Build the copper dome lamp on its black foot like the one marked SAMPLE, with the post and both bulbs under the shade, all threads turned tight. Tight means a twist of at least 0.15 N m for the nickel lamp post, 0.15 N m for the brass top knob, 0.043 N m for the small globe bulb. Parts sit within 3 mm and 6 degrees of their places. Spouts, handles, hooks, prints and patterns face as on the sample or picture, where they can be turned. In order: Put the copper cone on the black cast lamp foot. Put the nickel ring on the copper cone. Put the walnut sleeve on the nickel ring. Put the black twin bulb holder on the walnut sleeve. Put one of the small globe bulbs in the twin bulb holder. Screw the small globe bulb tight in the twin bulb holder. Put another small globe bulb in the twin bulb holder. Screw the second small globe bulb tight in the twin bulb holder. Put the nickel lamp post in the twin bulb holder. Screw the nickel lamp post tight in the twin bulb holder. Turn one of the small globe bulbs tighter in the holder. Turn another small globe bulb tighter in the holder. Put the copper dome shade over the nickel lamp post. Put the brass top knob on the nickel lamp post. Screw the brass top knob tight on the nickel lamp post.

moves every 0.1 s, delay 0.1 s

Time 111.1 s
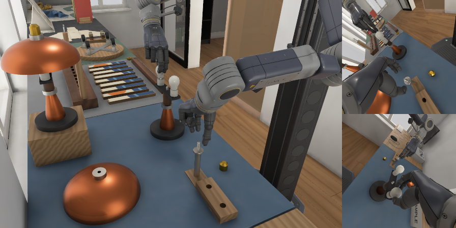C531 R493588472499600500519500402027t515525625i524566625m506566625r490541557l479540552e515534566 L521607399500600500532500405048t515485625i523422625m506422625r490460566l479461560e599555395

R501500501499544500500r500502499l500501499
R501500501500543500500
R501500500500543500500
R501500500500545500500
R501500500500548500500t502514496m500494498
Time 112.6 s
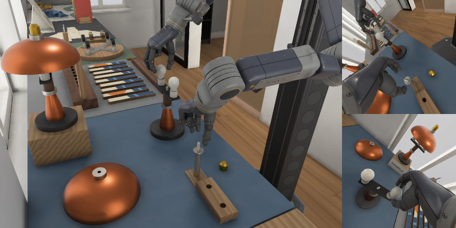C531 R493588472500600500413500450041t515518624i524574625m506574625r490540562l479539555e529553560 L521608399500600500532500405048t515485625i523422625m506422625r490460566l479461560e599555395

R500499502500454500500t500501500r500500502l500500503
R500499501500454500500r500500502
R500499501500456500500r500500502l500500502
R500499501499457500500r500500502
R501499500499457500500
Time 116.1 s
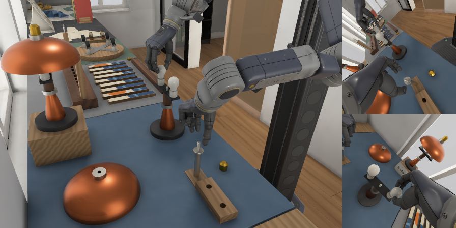C531 R493588472500600499417500444027t515525624i524567625m506567625r490542556l478542551e528551566 L521607399500600500532500405048t515485625i523422625m506422625r490460566l479461560e599555394

R501500501501526500500t500499500i500502500m500502500r500499501
R500500502501514500500t500498500i500503500m500503500
R500501502t501497500i500504500m500504500
R501501502500499500500t501495500i500505500m500505500r500500502l501500502
R501500502500489501500t500497500r500498503l501498503e498496511
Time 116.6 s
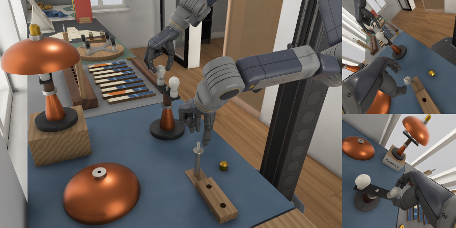C531 R493589472500600500404500473035t515522624i524571625m506572625r490542557l478541552e530555556 L521608399500600500532500405048t515485625i523422625m506422625r490460566l479461560e599555394

R501499501500476500500t500498500r500499506l501499505
R501499501500465500500r500500504
R500500502500457500500r500500502l500500503e491481530
R501500502500453500500r500500502
R500499502500453500500r500500502l500500502
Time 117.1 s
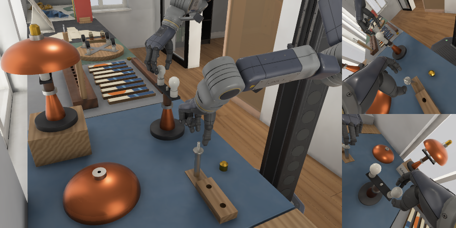C531 R493589472500600500428500431041t515519624i524574625m506574625r490541563l478539557e527550566 L521608399500600500532500405048t515485625i523422625m506422625r490460566l479461560e599555394

R500499501499455500500r500500502
R500499501499457500500r500500502
R500499501500456500500
R500498500500454500500
R501498500499451500500
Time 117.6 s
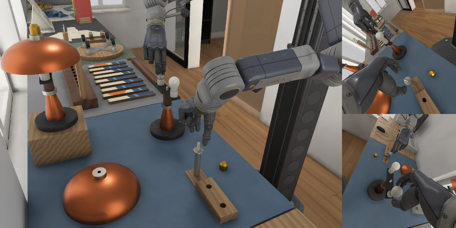C531 R492589472499600501503501400041t515519624i524574625m506574625r490540566l478539559e518538570 L521607399500600500532500405048t515485625i523422625m506422625r490460566l479461560e599555394

R502499500499450499500
R501499500500450500500
R501499500500450500500e484478448
R501499500500452500500t500505500i500496500m500495500
R501499500500459500500
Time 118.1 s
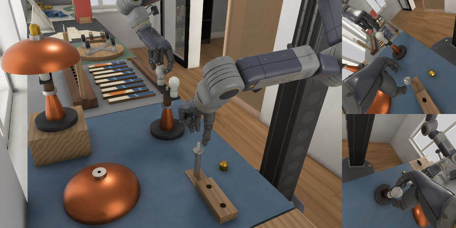C531 R492589472500600500587500450040t515519624i524574625m506574625r490540566l478539559e509530548 L521608399500600500532500405048t515485625i523422625m506422625r490460566l479461560e599556395

R501499501500468500500t500505500i500496500m500495500
R501499502500482501500t500504500i500496500m500495500
Rt500504500i500496500m500495500
Rt500499500i500496500m501500500
Rt500505499i500499500m500499499
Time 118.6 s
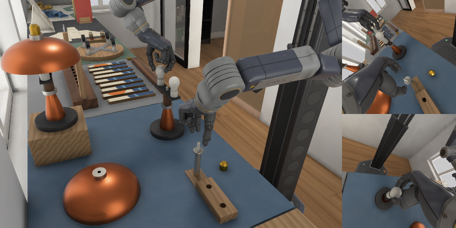C531 R492588472500600500599500487029t515524625i524568625m506567626r490540566l478539559e508524532 L521608399500600500532500405048t515485625i523422625m506422625r490460566l479461560e599556395

Rt501511497i499498499m500496498r500500498l501500498
R501500501t501513497i499497499m500495498r500500497
R501500501500509500500t501509498r500500497l501500497
R501500502500522500500t500509498i499495499r500500497e499506523
R501501503499534500500t500510498m500494499r500500497l501500498
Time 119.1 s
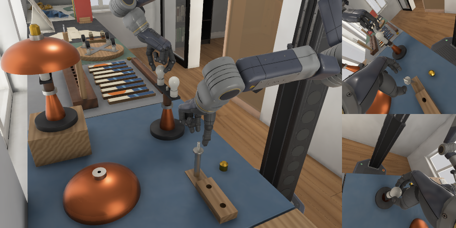C531 R492588471500600500598500481028t515526624i524569625m506567625r490540563l479540557e508525534 L521608399500600500532500405048t515485625i523422625m506422625r490460566l479461560e599556395

R501501503499543500500t500511498i499494499r500500497l500500498e505516548
R501500502499548500500t501512497m500494498r500500497l500500498
R502500501500549500500t501514497m500494498l500500498
R502500501500549500500r500501497l500501498e517515542
R501500501500548500500l500501498
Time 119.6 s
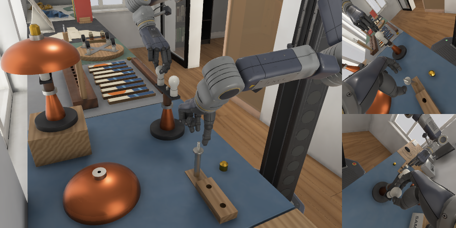C531 R492589472499600500556500417027t515525624i523568625m506567625r490540559l479540554e512534558 L521608399500600500532500405048t515485625i523422625m506422625r490460566l479461560e599555395

R502500501499546500500e519517526
R502500500499544500500e521521517
R502500500500544499500r499501499l500501499
R501500500500544499500
R501500500500545500500
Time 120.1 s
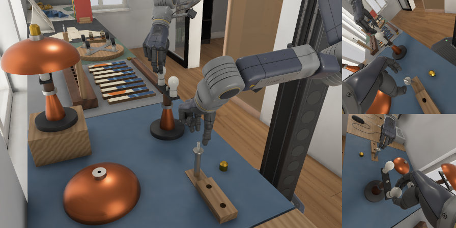C531 R493589472500600500466500406027t515525624i523568625m506567625r490541556l478541551e523542571 L521607399500600500532500405048t515485625i523422625m506422625r490460566l479461560e599555395

R501501500500547500500r500502499
R500501500501548500500t501511498i500495499m500495499r500501500
R500501501501543500500t500504499i500498499m500498499
R501501501501535500500t500499500i500501500m500501500r500499500
R501501501501522500500t500498500i499502500m500502500r500499500e498503481
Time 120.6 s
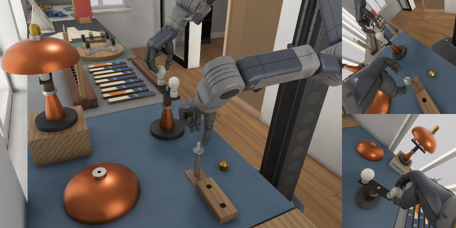C531 R493589472500600499408500460028t515525624i524568625m506568625r490542556l478542551e530555561 L521608399500600500532500405048t515485625i523422625m506422625r490460566l479461560e599555395

R501501501501510500500t501497500i500504500m500503500
R501501502501502500500t501496500i500505500m500504500
R501500502501495500500t500495500m500505500r500499504l500499504
R501500502500484500500t500497500l500499503
R500500502500473500500i500501500r500499507l501498506
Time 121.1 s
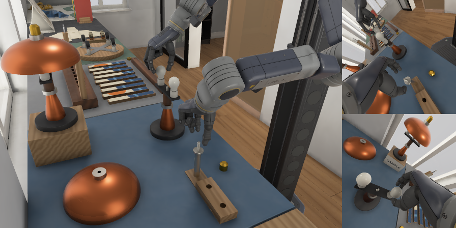C531 R493589472500600500405500468040t515519624i524574625m506573626r490541558l478541553e530556556 L521608399500600500532500405048t515485625i523422625m506422625r490460566l479461560e599555394

R500500502500462500500e493486529
R501499502500455500500r500500504l500500503
R500499502500453500500r500500502l500500502
R500500502500454500500r500500502
R500499501499455500500
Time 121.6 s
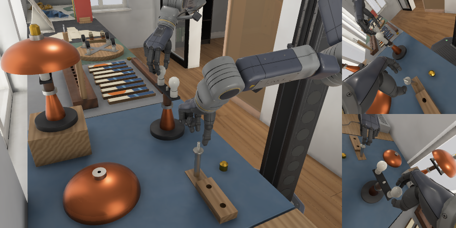C531 R493589472500600501446500416041t515519624i524575625m506575626r490540565l478540558e526547570 L521607399500600500532500405048t515485625i523422625m506422625r490460566l479461560e599555394

R500499501499456500500
R500498500500454500500
R501499500500452500500
R501499500499452500500
R501499500499451500500e481483459
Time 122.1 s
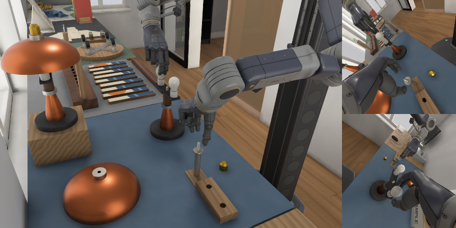C531 R492589472499600501529501404041t515519624i524575625m506575626r490540566l478539559e516537565 L521607399500600500532500405048t515485625i523422625m506422625r490460566l479461560e599555394

R501499500500451500500
R501499500500452500500t500502500i500499500m500498500
R502499500500457500500t500505500i500495500m500494500
R501499500500464500500t500505500
R501499502500475501500t500505500i500495500m500494500e498487469
